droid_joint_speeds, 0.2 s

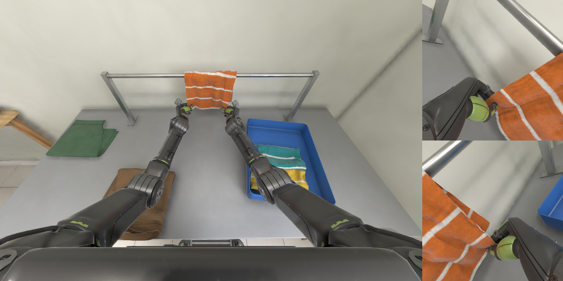R joints 40 -3 -23 48 -36 -27 143, 748 -75 118, 77 58 -28, 54 -81 -21, 0, tips 14 40 125, 25 47 125, 4 51 126, -13 47 122, -28 49 110. L joints 37 -2 -14 53 -31 -23 129, 750 112 133, 78 -58 -26, -55 -82 18, 0, tips 16 -46 121, 22 -58 126, 4 -57 124, -13 -53 122, -28 -55 109. Torso joints 471. Base. Head 0 52. Camera 100 0 652, 61 0 -79, 0 -100 0

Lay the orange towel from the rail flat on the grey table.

[0.00, 0.00, 0.00, 0.00, 0.00, 0.00, 0.00, 1.00, 0.000, 0.000, 0.000, 0.000, 0.000, 0.000, 0.000, 0.000, 0.000, 0.000, 0.000, 0.000, 0.000, 0.000, 0.000, 0.00, 0.00, 0.00, 0.00, 0.00, 0.00, 0.00, 1.00, 0.000, 0.000, 0.000, 0.000, 0.000, 0.000, 0.000, 0.000, 0.000, 0.000, 0.005, 0.000, 0.000, 0.005, 0.000, 0.000, 0.000, 0.000, 0.00, 0.00, 0.00]
